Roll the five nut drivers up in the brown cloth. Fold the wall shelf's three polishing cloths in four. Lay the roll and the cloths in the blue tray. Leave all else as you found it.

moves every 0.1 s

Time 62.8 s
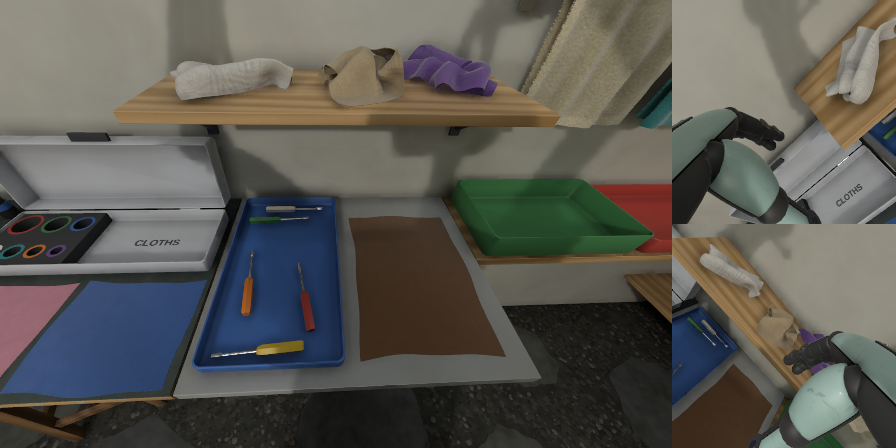C545 R516486279500600500490500600081t513490603i518589604m503590605e581483255 L418498312500600500510500400081t513510603i518411604m503411605e388508250 E494530

R501499499 L501498499
E490503
E466512
E432524
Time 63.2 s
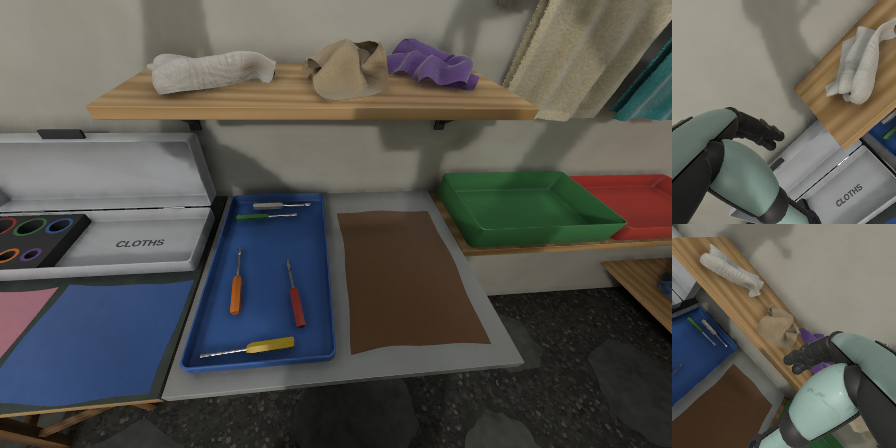C547 R512486280500600500483500598081t513490603i518589604m503590605e578483261 L412498305500600500518500402081t513510603i518411604m503410605e386507241 E490531

E401535
E381542
E377543
E391538
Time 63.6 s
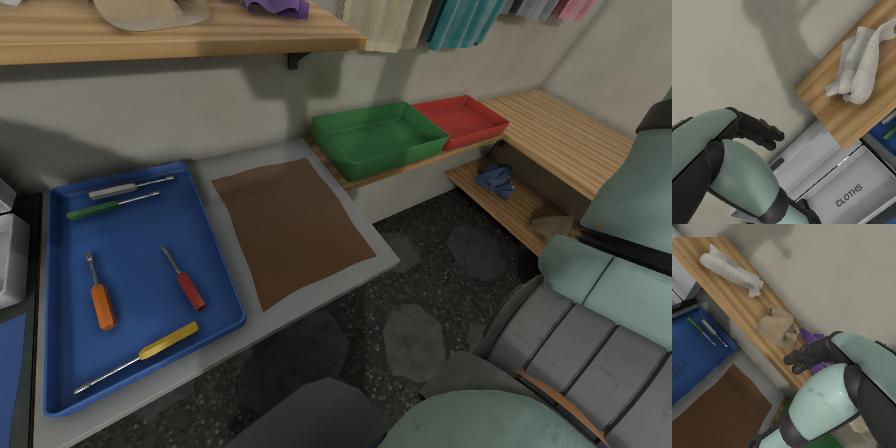C553 R486484283500600500438500579081t513490603i518589604m503590605e553481297 L385496257500600500562500421081t513510603i518411604m503411605e393506189 E461541

E419528
hold
hold
hold
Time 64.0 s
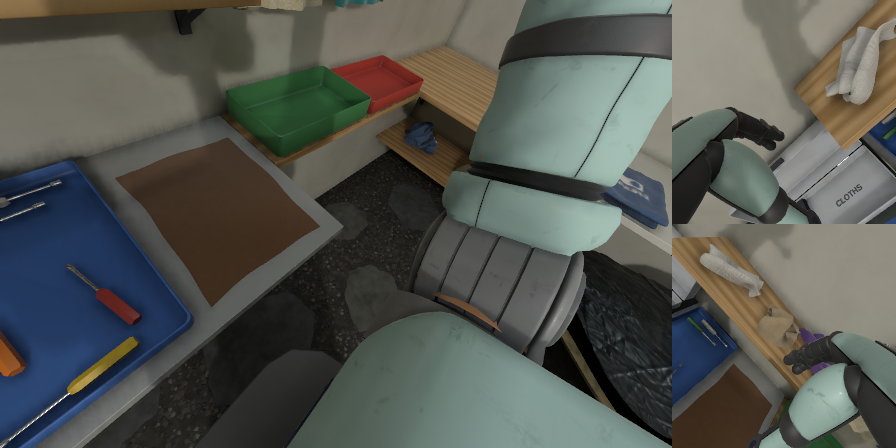C554 R474484280500600500423500564081t513490603i518589604m503590605e537481308 L382496234500600500577500436081t513510603i518411604m503411605e403505169 E449546

hold
hold
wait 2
B500498500
B500489498
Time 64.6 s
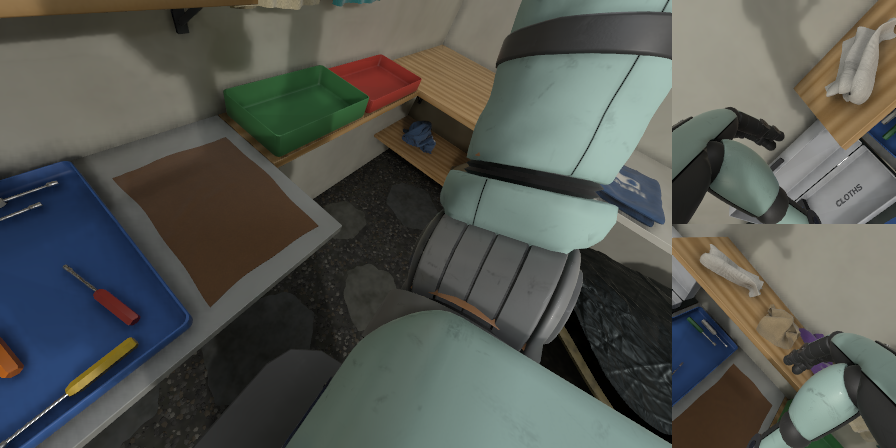C554 R474484280500600500423500563081t513490603i518589604m503590605e537481308 L382496233500600500577500437081t513510603i518411604m503410605e404505168 E448546

B500475496
L506497505 B500462494
B500452492
B499444490
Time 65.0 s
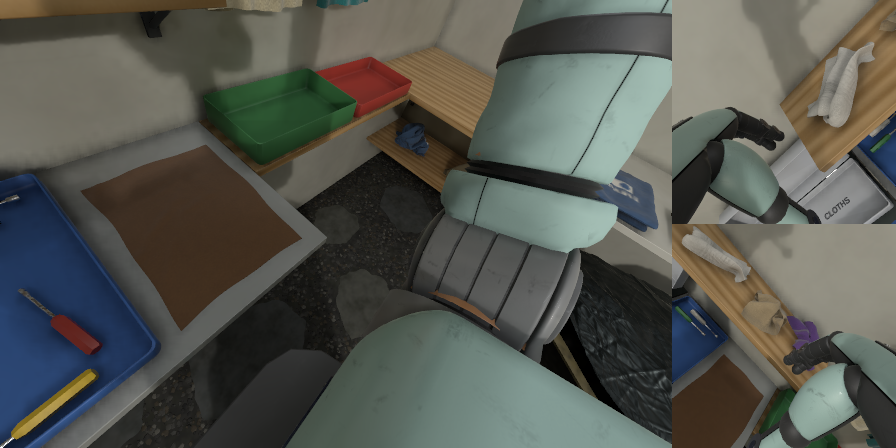C554 R475484281500600500423500563081t513490603i518589604m503590605e539481310 L382496234500600500577500437081t513510603i518411604m503411605e405505170 E448546

B499441490
B499443490
B500448491
B500457493
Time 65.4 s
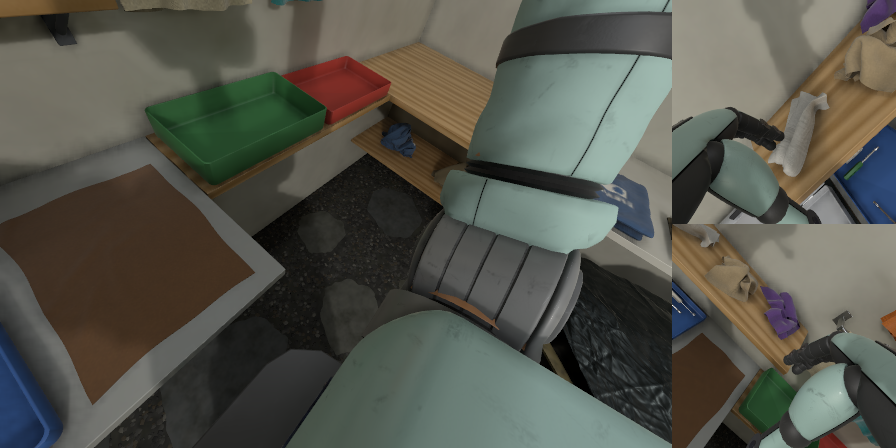C554 R474484280500600500423500563081t513490603i518589604m503590605e536481307 L382495233500600500577500437081t513510603i518411604m503411605e403505167 E448546

B500469495
B500482497
hold
hold
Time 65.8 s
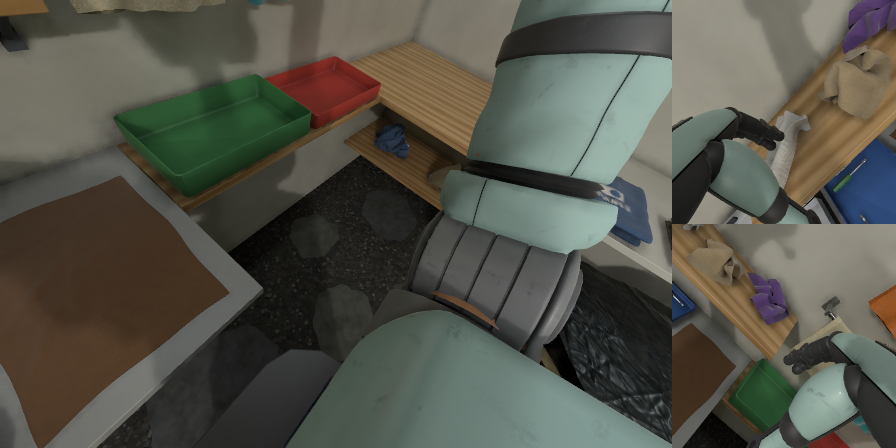C554 R474484279500600499423500563081t513490603i518589604m503590605e535480306 L381495233500600500577500437081t513510603i518411604m503411605e403505166 E448546

R498498495
hold
hold
hold
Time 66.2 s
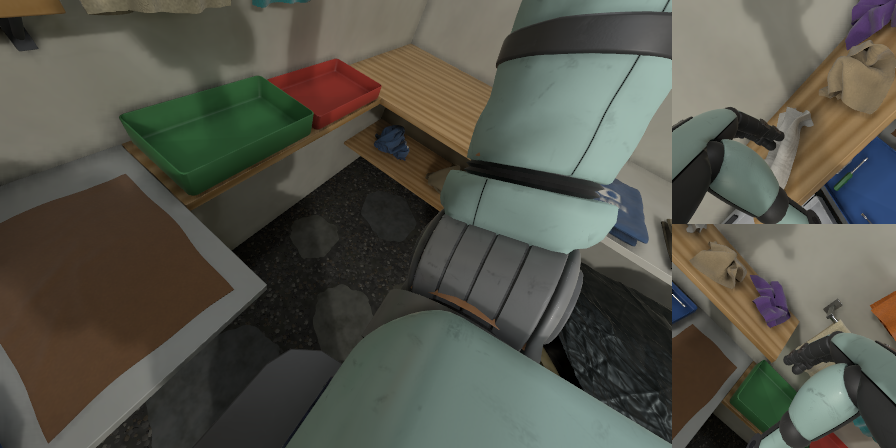C554 R474484280500600500423500563081t513490603i518589604m503590605e537481308 L382496233500600500577500437081t513510603i518411604m503410605e404505168 E448546

hold
hold
hold
hold
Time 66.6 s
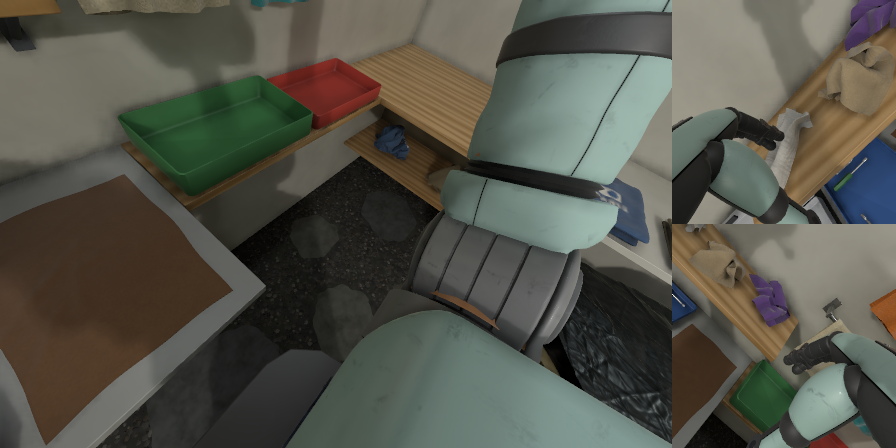C554 R474484280500600500423500563081t513490603i518589604m503590605e537481308 L382496233500600500577500437081t513510603i518411604m503411605e404505168 E448546

E506500
E526498
E557496
E590493
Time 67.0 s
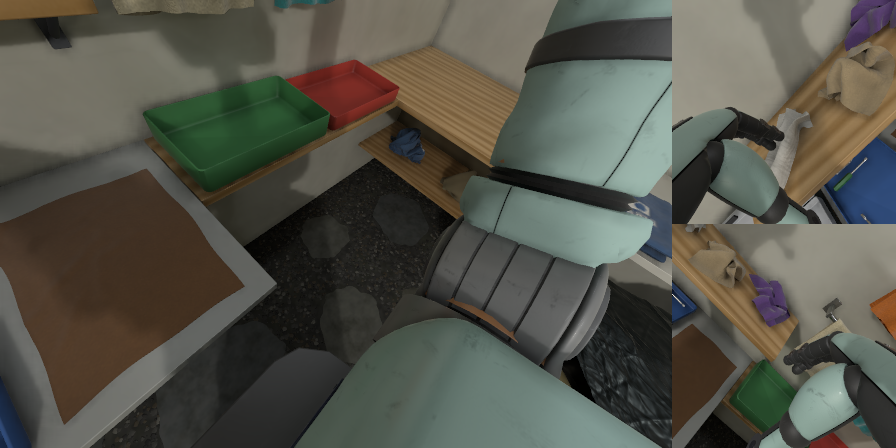C555 R479483282500600500429500571081t513490603i518589604m503590605e544480304 L382495245500600500571500429081t513510603i518411604m503411605e398505177 E454545

E618491
E634490
E638490
E629491
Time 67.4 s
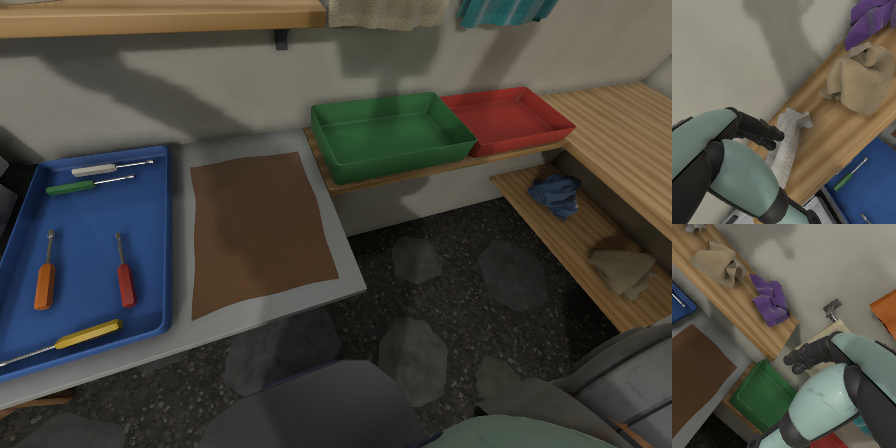C558 R508482283500600500476500597081t513490603i518589604m503590605e576479269 L406494301500600500524500403081t513510603i518411604m503411605e385504235 E485543

E607492
E574494
hold
hold
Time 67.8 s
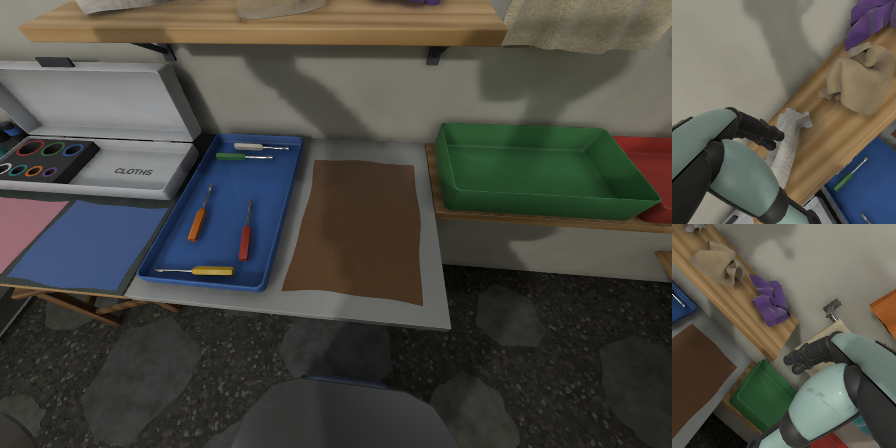C557 R527482275500600500512500599081t513490603i518589604m503590605e585479237 L439494329500600500488500401081t513510603i518411604m503411605e395504275 E507541

hold
hold
hold
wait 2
L501506497500502500500t500495501i500505501m500505500
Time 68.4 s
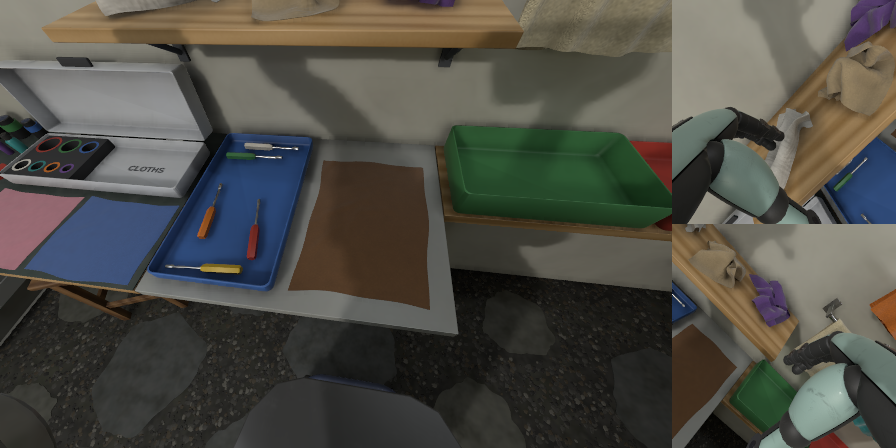C557 R528482275500600500514500599081t513490603i518589604m503590605e585479236 L440494330500600500486500401081t513510603i518411604m503411605e396504277 E509541

L502515496500505500500t500490501i500510501m500511500
L503525496500508500500t500489501i500512501m500512500
L504532496500511500500t500488500i500511500m500512500
L504537495500513500500t500489500i500511500m500512500
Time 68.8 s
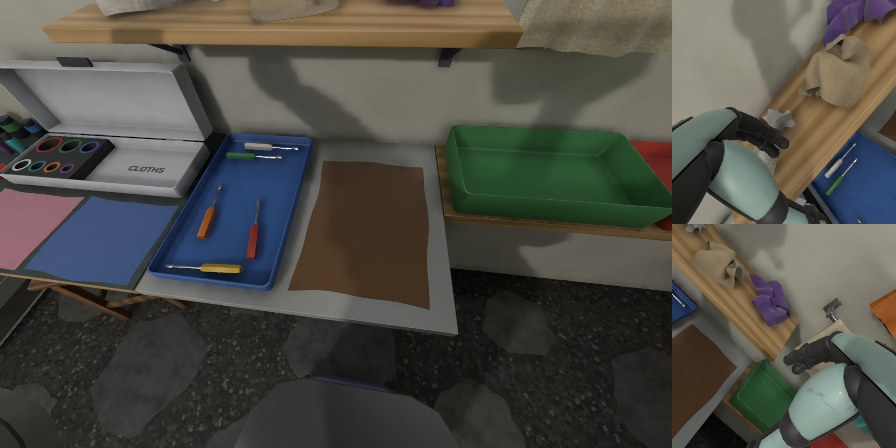C557 R528482275500600500514500599081t513490603i518589604m503590605e585479236 L441503329500600500477500403065t513500605i518423606m503422605e390511276 E509541

L504540494500514500500t500496500i500501500m500504500
L505542493500514500500t500491500i500505500m500503500
L505542493499514500500t500498500i500501500m500502500
L504541494499514499500t500496500i500504500m500505500
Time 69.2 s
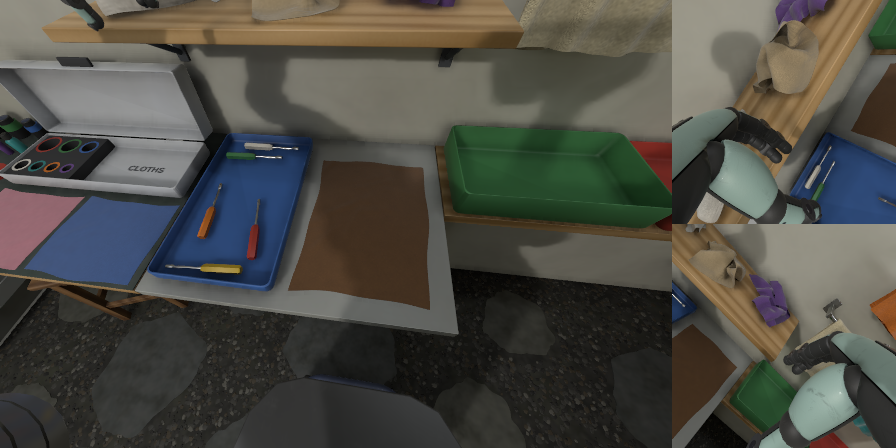C557 R528482275500600500514500599081t513490603i518589604m503590605e585479236 L443522327499600501457500410048t513490605i518430606m504429605e381521272 E509541

L504540495500514499500t500497500m500502500
L504540494500514500500t501485498i500510499m500505499
L504540494499514500500t500499500i500501500m500501500
L504539494499514500500i500499500
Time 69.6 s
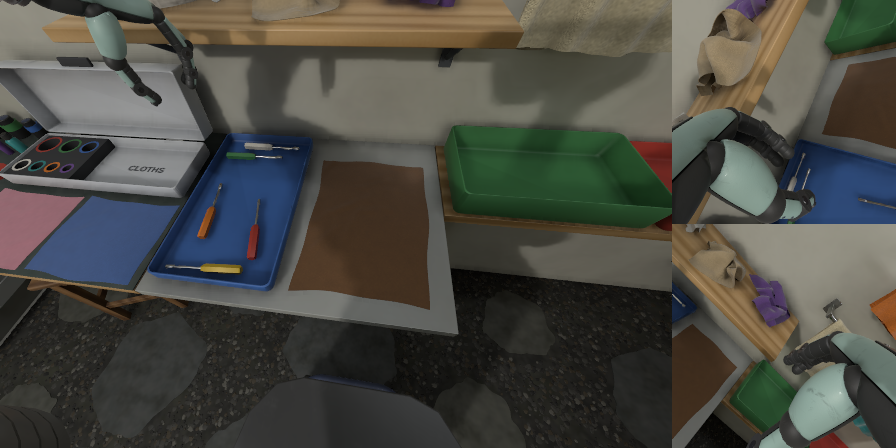C557 R528482275500600500514500599081t513490603i518589604m503590605e585479236 L445544324500600500436500423034t513481604i518436605m504434605e375527266 E509541

L503538494500514500500i500497500
L503538495500514500500
L503538495500514500500
L502537495500514500500t500501500
